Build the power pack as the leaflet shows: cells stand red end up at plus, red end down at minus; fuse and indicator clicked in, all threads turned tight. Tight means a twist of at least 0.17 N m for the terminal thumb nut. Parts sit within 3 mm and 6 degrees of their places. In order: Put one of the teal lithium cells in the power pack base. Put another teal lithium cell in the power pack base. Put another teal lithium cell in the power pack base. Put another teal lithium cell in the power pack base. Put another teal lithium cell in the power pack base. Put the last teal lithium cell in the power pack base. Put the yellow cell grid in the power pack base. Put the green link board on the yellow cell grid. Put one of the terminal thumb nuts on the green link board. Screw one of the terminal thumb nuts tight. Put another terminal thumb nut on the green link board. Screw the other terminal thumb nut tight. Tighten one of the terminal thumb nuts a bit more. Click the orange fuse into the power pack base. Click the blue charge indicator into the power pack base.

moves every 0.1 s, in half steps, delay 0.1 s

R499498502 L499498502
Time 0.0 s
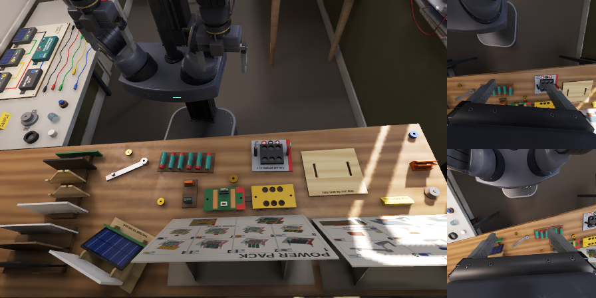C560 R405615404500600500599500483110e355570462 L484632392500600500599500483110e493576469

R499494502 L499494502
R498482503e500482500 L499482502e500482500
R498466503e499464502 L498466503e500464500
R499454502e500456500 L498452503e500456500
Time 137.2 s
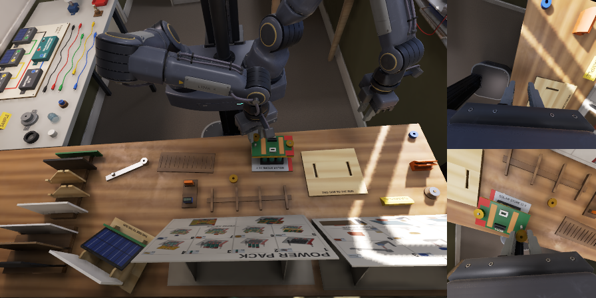C560 R505670354500600500408500461024e431587360 L592672371500600500517500401027e566558420

R498510503
R496518502
R499522502
R499522502498500499500
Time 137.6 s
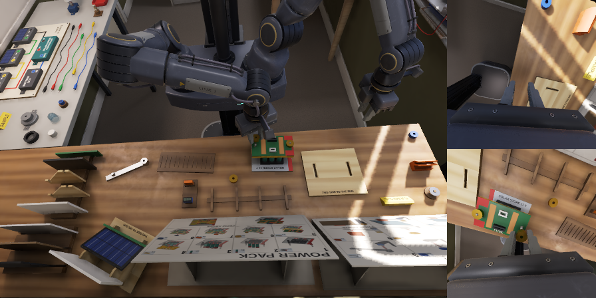C560 R505672354500600500408500461024e432588359 L592672371500600500517500401027e566558420

R499520502
R498514503
R498506503
hold
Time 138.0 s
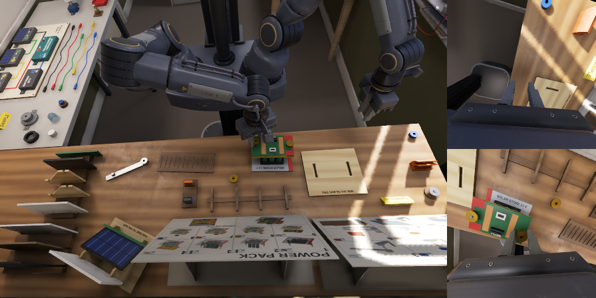C560 R505677354500600499408500461024e433590358 L592672371500600500517500401027e566558420

hold
hold
R497500500
R499504502
R499508502
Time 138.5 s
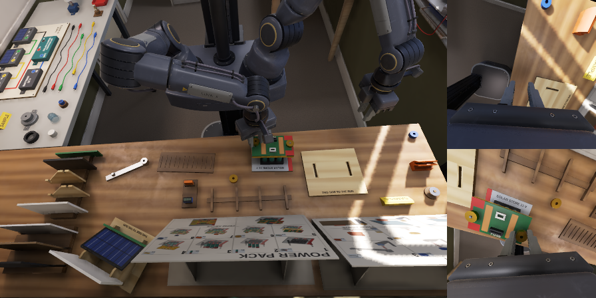C560 R505678354500600499408500461024e433590358 L592672371500600500517500401027e566558420

R499510502
R499508502
R499508502
R499508502
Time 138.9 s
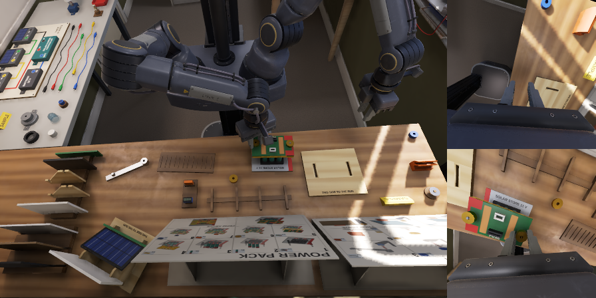C560 R505680354500600499408499461024e433591358 L592672371500600500517500401027e566558420

R499508502
R499506502
R499498502
hold
hold
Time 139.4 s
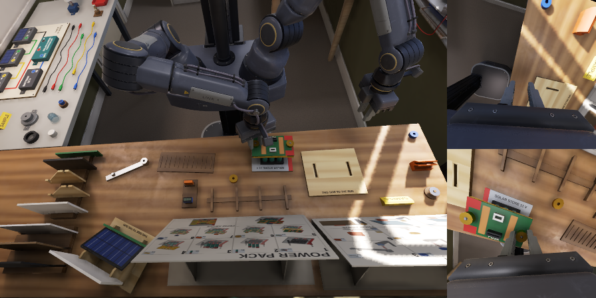C560 R505681354500600499408500461024e433592357 L592672371500600500517500401027e566558420

hold
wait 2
R499498502501524498500
R499498502501550498500
R499498502500578500500
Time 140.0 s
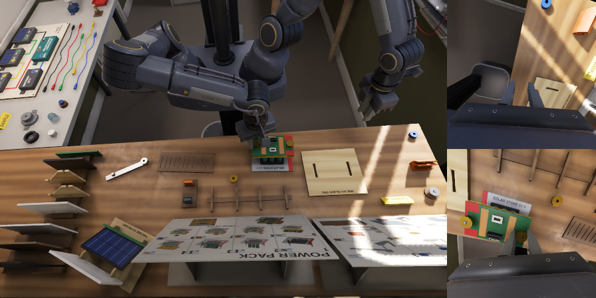C560 R505681354500600500404500473024e434591358 L592672371500600500517500401027e566558420

R500498503500600500500
R502498501500610500500
R502498501500610500500e516480516
R502498501500612500500
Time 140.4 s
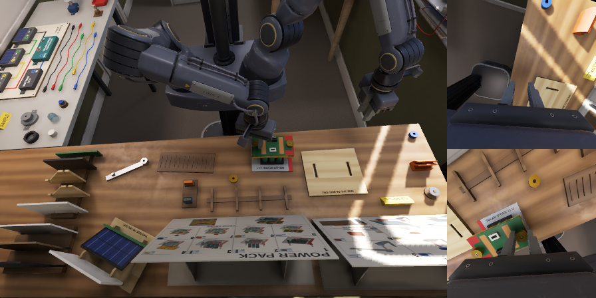C560 R505681354500600500411500546024e437586361 L592672371500600500517500401027e566558420

R502498501500612500500
R502498501500612500500
R500498500500612500500
R500498500500614500500
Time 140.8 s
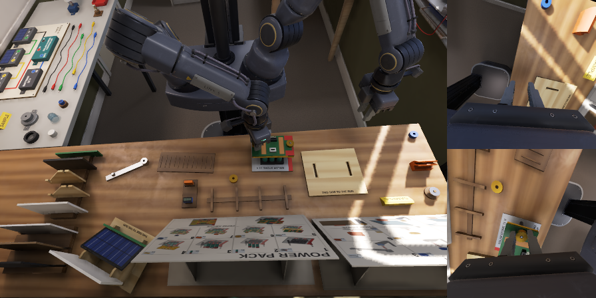C560 R505681354500600500465500594024e441580366 L592672371500600500517500401027e566558420

R500498500501612498500
R500498500501612498500
R500498500502612501500e520484520
R500498500503614500500
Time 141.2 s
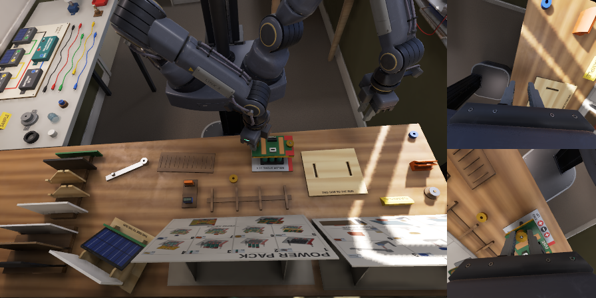C560 R505681354500600501558499582024e446575372 L592672371500600500517500401027e566558420

R500498500501610498500
R500498500500612500500
R498498499500614500500
R498498499498614499500
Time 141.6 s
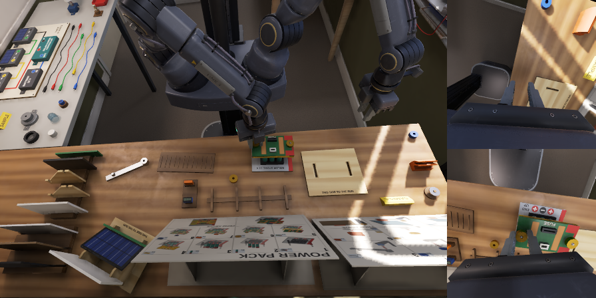C560 R505681354501600501599499511024e451571377 L592672371500600500517500401027e566558420

R498498499500610500500
R498498499500610500500
R497500500500610500500
R499500502500612500500
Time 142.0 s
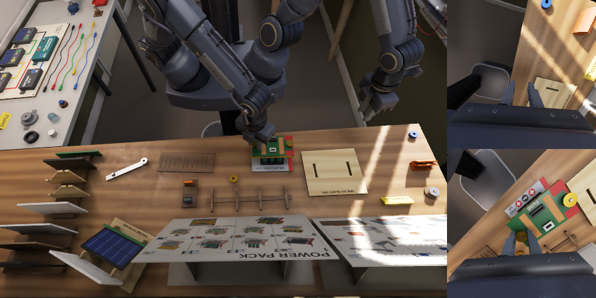C560 R505681354502600501573499432024e457568385 L592672371500600500517500401027e566558420

R499500502499610502500e532496530
R499500502500612500500
R498500503500608500500
R498498503502590501500
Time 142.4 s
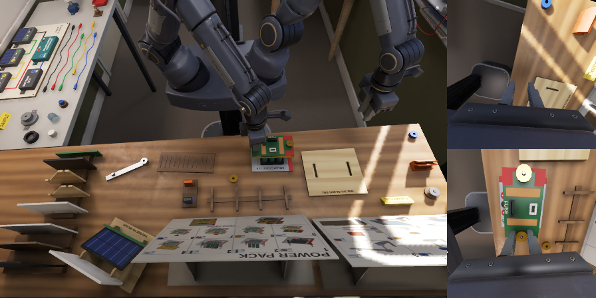C560 R505681354501600499498499400024e464567392 L592672371500600500517500401027e566558420

R498498503502564501500
R498498503500534500500
hold
hold
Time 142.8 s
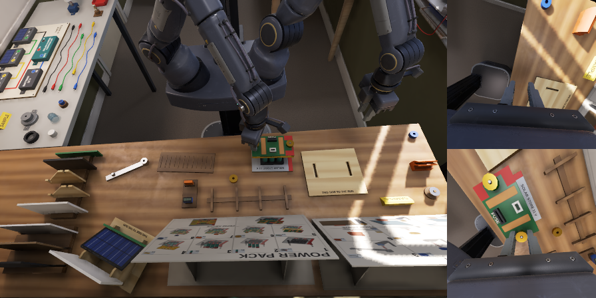C560 R505681354501600499459500409024e469567397 L592672371500600500517500401027e566558420

R498500503502476501510
R498500503502450501508
R498500503502424501500
R498500503502402501500
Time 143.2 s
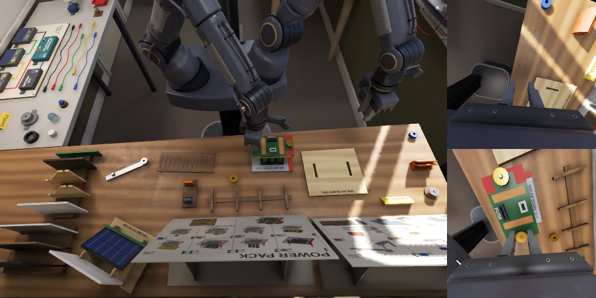C560 R505681354500600500477500403024e468567395 L592672371500600500517500401027e566557420

R498500503500394500500
R499498502500394500500
R499498502500392500500
R497500500501392498500
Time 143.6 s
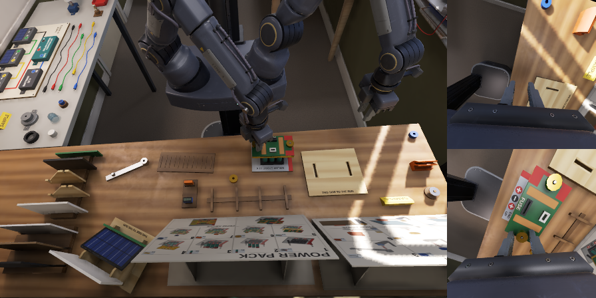C560 R505682354500600500551500414032e462568389 L592672371500600500517500401027e566558420

R497500500501392498500e463512462
R499500502500392500500
R499500502500394500500
R499500502500394500500
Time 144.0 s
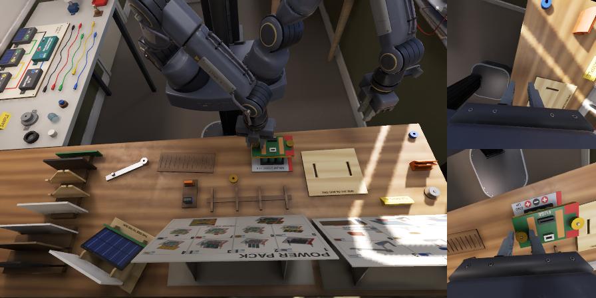C560 R505682354500600500599500490032e455570381 L592672371500600500517500401027e566558420

R499500502500390500500
R498500503500392500500
R499498502501394498500
R498498503501394498500e469522468
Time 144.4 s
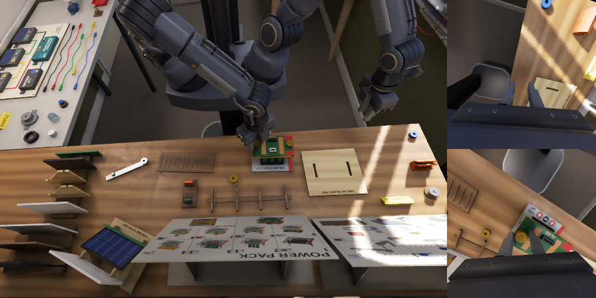C560 R505682354500600500575500566032e449573375 L592672371500600500517500401027e566558420

R499500502498392499500
R498500503498392499500
R499498502500392500500
R497498500500394500500
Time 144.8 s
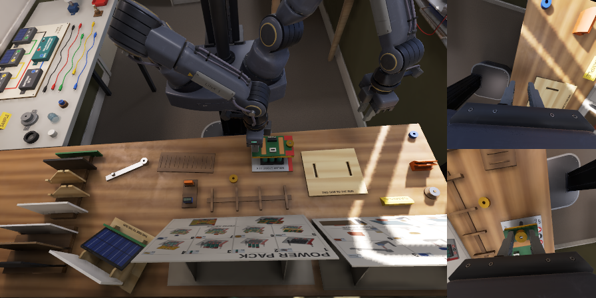C560 R505682354500600500512500599032e443578369 L592672371500600500517500401027e566558420

R499500502500394500500
R498500503500392500500
R498498503500394500500e479530475
R498498503500394500500
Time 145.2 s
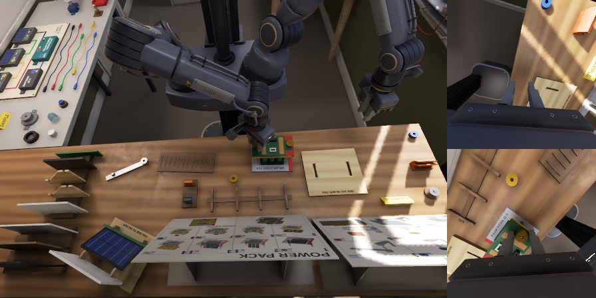C560 R505682354500600500428500570032e439583364 L592672371500600500517500401027e566558420

R499498502500392497500
R499500502500396497500
R497500500500414500500
R499498502500440500484
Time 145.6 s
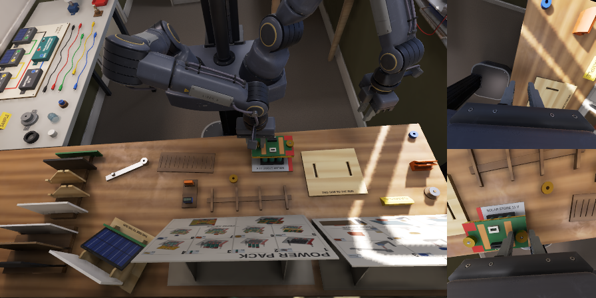C560 R505682354500600500400500498032e435589359 L592672371500600500517500401027e566558420

R499498502500482500500
R498500503500520500500
R498500503500564500500
R499498502500596500500e511480513
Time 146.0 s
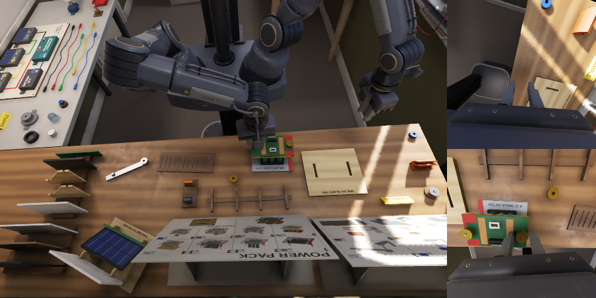C560 R505682354500600501401500489032e435590358 L592672371500600500517500401027e566558420

R499498502500608500500
R497500500500608500500
R499500502500608500500
R499500502499612502500
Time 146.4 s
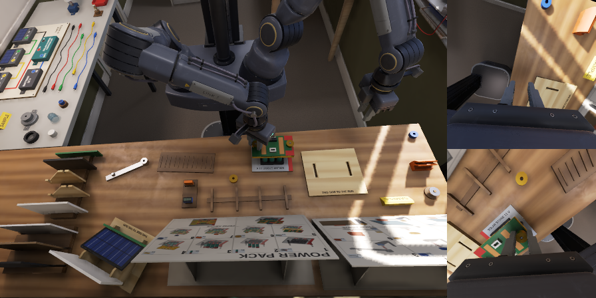C560 R505682354500600501428500569022e437585362 L592672371500600500517500401027e566557420

R499500502499612502500e521478522
R499500502500612500490
R499500502500610500500
R499500502500612500500
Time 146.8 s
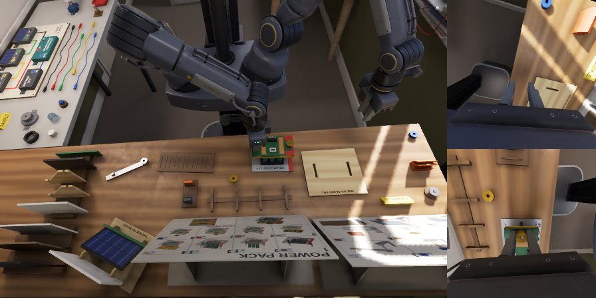C560 R505682354500600500493500600022e442579367 L592672371500600500517500401027e566558420

R499500502500610500500
R499500502500610500500
R499500502500610500500
R499500502500610500500e525486523
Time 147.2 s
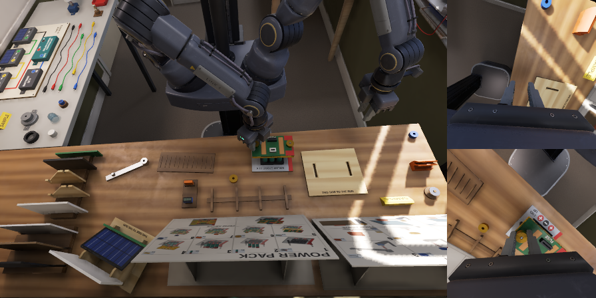C560 R505682354500600500578500563022e447574374 L592672371500600500517500401027e566558420

R499500502500608500500
R499500502502610501500
R499500502502610501500
R499500502500610500500
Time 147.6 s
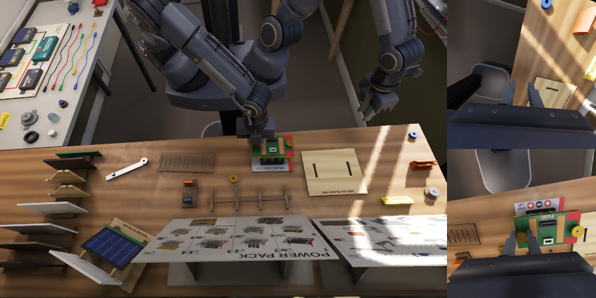C560 R505682354500600500599500484022e453571380 L592672371500600500517500401027e566558420

R499500502500610500500
R499500502500610500500
R499500502500612500500
R499500502500610500500e530496526
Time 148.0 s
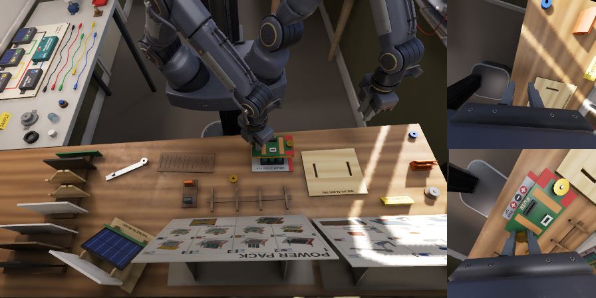C560 R505682354500600500554500416022e460568387 L592672371500600500517500401027e566558420

R499500502500612500500
R499500502500608500500
R499500502500586500500
R499500502500562500500
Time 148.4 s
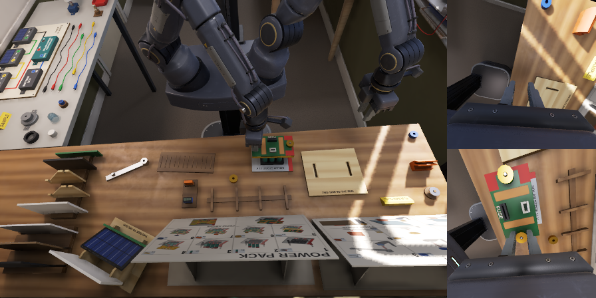C560 R505682354501600500476500403022e467567394 L592672371500600500517500401027e566557420

R499500502500532500500
R499500502500510500500
hold
hold
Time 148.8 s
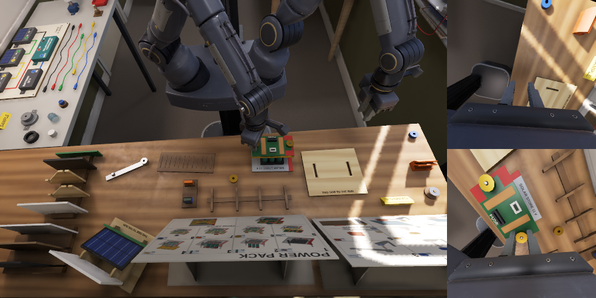C560 R505682354501600500456500410022e470568396 L592672371500600500517500401027e566557420

R499500502502476501510
R499500502502448501500
R499500502500420500500
R499500502500400500500
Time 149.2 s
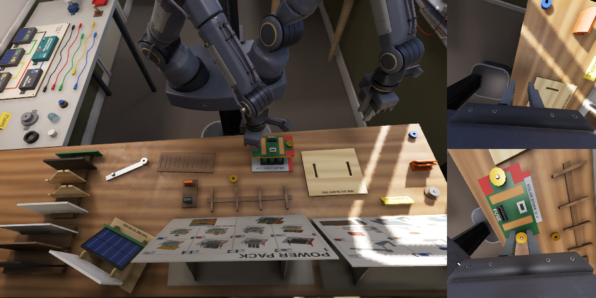C560 R505682354500600500473500404022e469568395 L592672371500600500517500401027e566557420

R498498503500390500500e462504463
R496498502500388500500
R496498502501392498500
R499498502501390498500
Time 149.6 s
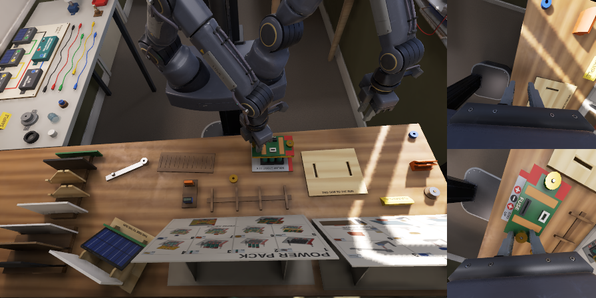C560 R505682354500600500558500419032e462568388 L592672371500600500517500401027e566558420

R499498502500388500500
R499498502500388500500
R498498503500390500500
R498498503500390500500
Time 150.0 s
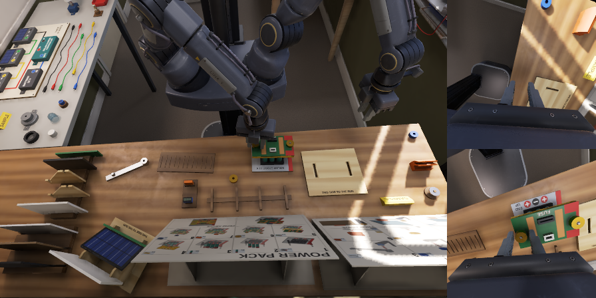C560 R505682354500600500599500490032e455570381 L592672371500600500517500401027e566558420

R498498503500392500500
R499500502501390498500e468520465
R499500502501392498500
R497498500500392500500
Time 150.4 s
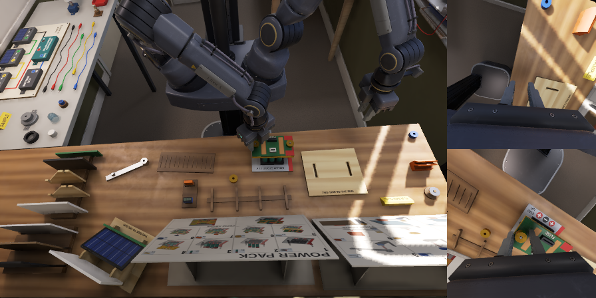C560 R505682354500600501574500567032e448573374 L592672371500600500517500401027e566558420

R498498503500390500500
R498500503500390500500
R499500502498390499500
R499498502500390497500e474528471
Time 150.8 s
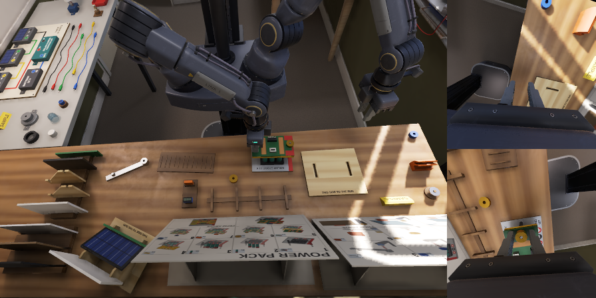C560 R505682354500600500511500599032e443578368 L592672371500600500517500401027e566557420

R498498503500390500500
R497500500500392500500
R499500502500390500500
R499498502500388500500
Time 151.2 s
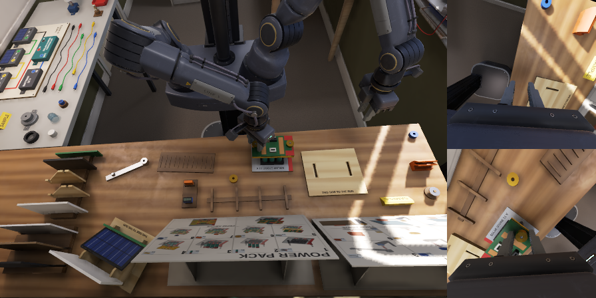C560 R505682354500600500426500567032e438584363 L592672371500600500517500401027e566557420

R498498503500392500500
R499500502500394497500e481532479
R499500502500414497500
R496498502500440500483
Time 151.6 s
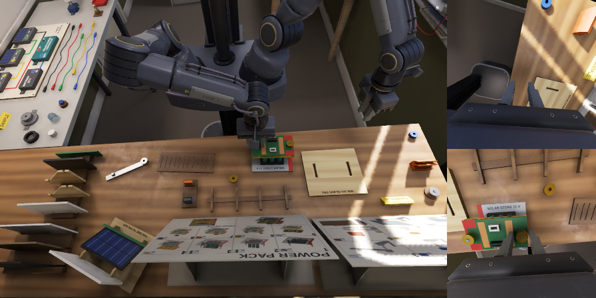C560 R505682354500600500400500493032e435590359 L592672371500600500517500401027e566557420

R498498503500480500500
R499500502500522500500
R499500502500566500500
R499498502500598500500
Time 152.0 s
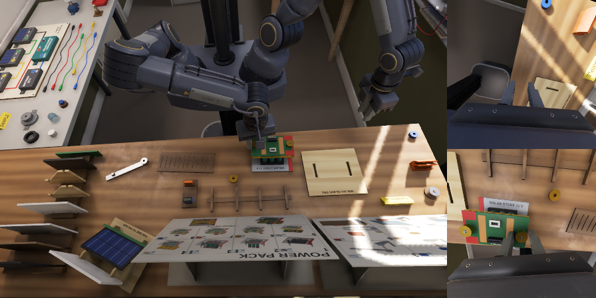C560 R505682354500600501401500483032e434591358 L592672371500600500517500401027e566557420

R499498502500610500500e516476516
R499498502499610502500
R499498502499614502500
R499498502500610500500
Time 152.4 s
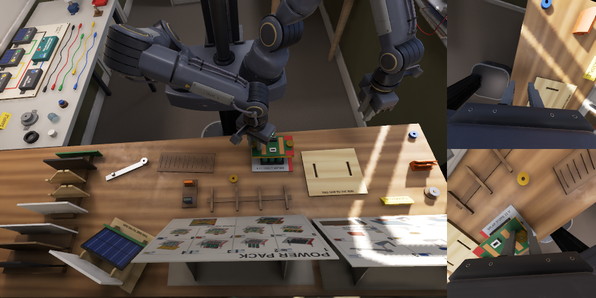C560 R505682354500600500425500567023e437585362 L592672371500600500517500401027e566557420

R499498502500612500500
R499498502500612500500e519480521
R499498502500610500500
R499498502500614500500
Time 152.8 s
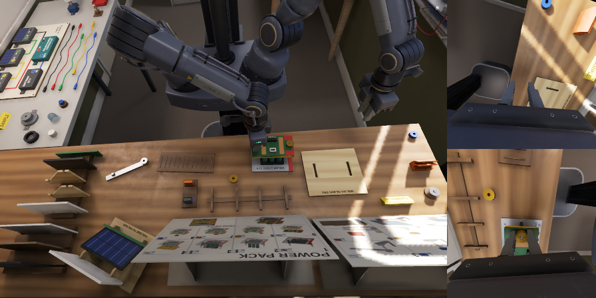C560 R505682354500600500501500600023e442579367 L592672371500600500517500401027e566558420

R499498502500610500500
R499498502500610500500
R499500502500612500500
R499500502500612500500
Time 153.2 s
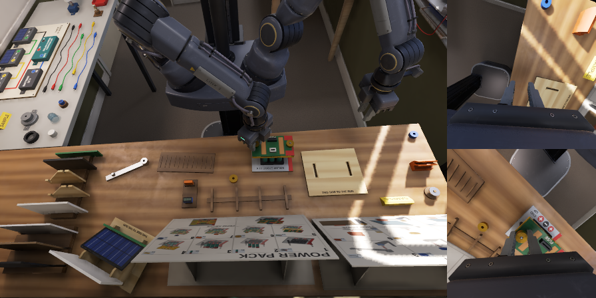C560 R505682354500600500575500566023e447574373 L592672371500600500517500401027e566558420

R499500502500612500500e527486524
R499500502500612500500
R499500502500610500500
R499500502500612500500
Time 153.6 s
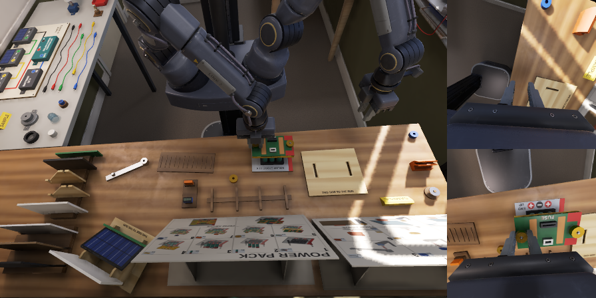C560 R505682354500600500599500486023e453571379 L592672371500600500517500401027e566557420

R499500502499610502500
R499500502499612502500
R499500502500610500500e529496528
R499500502500614500500
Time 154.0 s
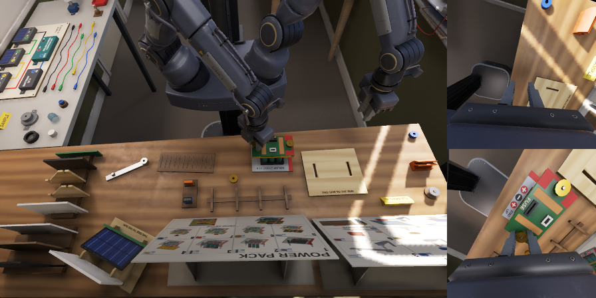C560 R505682354500600500555500417023e460568386 L592672371500600500517500401027e566557420

R499500502500612500490
R499500502500606500500
R499500502500586500500
R499498502500562500500
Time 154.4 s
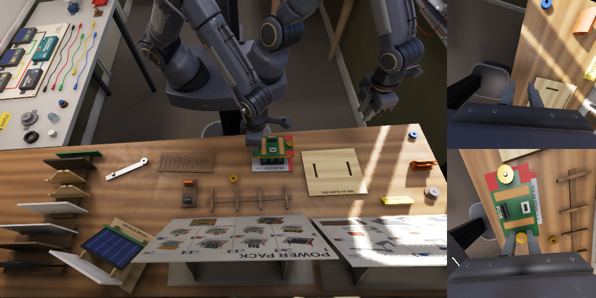C560 R505682354500600500476500403022e467568393 L592672371500600500517500401027e566558420

R498498503500532500500
R498498503500512500500
hold
hold
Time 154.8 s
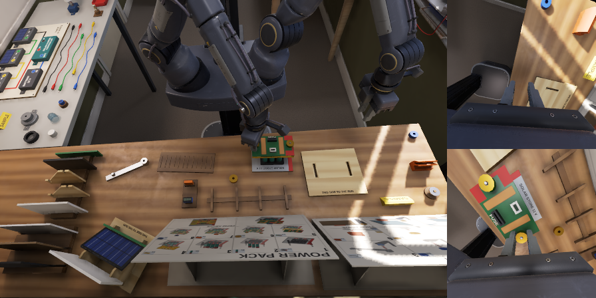C560 R505682354500600500456500410022e470568396 L592672371500600500517500401027e566558420

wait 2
R498498503500476500510
R498498503500448500500
R498498503500420500500e474500471
R498498503500398500500
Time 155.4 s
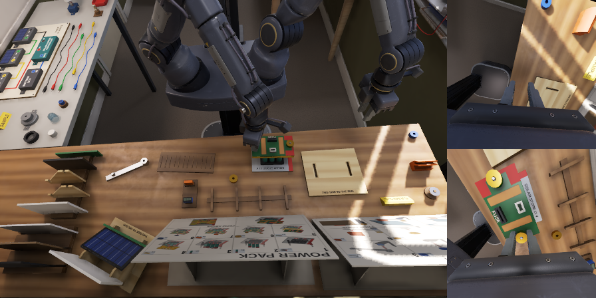C560 R505682354500600500473500404022e468568395 L592672371500600500517500401027e566558420

R499498502500390500500
R497498500500388500500
R497498500500386500500
R497498500500388500500
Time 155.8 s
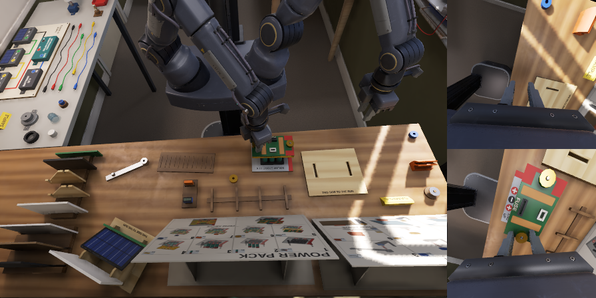C560 R505682354500600500541500409032e461568387 L592672371500600500517500401027e566557420

R499498502500388500500e465512463
R499498502500390500500
R498498503501390498500
R498498503501390498500
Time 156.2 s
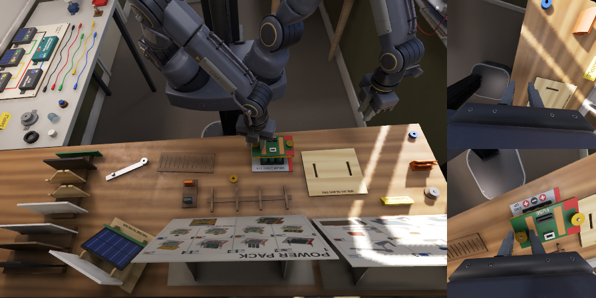C560 R505682354500600500598500482032e454570380 L592672371500600500517500401027e566557420

R498498503500388500500
R499498502500390500500
R499498502500388500500
R499500502500390500500
